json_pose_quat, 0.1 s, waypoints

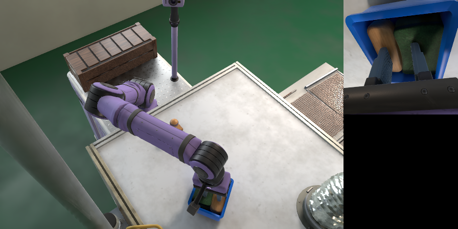R 874 -185 46, 16 9 -98, -83 -52 -18, 33. Camera 1043 -454 856, -48 34 -81, 59 81 -1
{"arm": {"position": [0.874, -0.185, 0.046], "rotation": [0.078, -0.872, 0.481, -0.048], "gripper": 0.033}}

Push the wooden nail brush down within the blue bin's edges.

{"arm": {"position": [0.874, -0.185, 0.039], "rotation": [-0.008, -0.875, 0.485, 0.001], "gripper": 0.034}}
